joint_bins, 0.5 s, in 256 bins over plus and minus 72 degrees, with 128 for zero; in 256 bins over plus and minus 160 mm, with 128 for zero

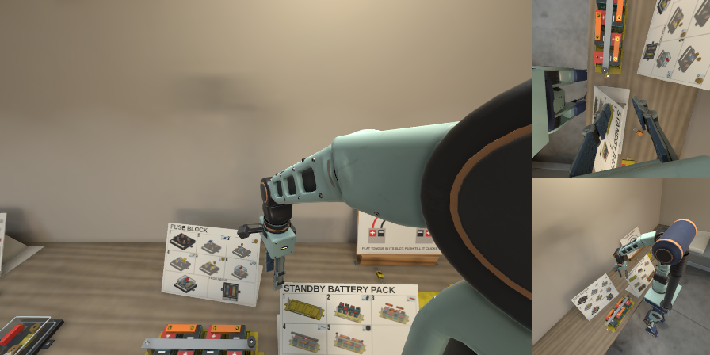R joints -88 -1 -69 124 0 56 88, 352 113 317, 0 2 -100, 93 35 0, 48. Torso joints 451. Base. Camera 12 135 798, 90 0 -44, 0 -100 0

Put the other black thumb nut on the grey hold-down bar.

135 115 107 128 113 131 101 89 128 128 128 128
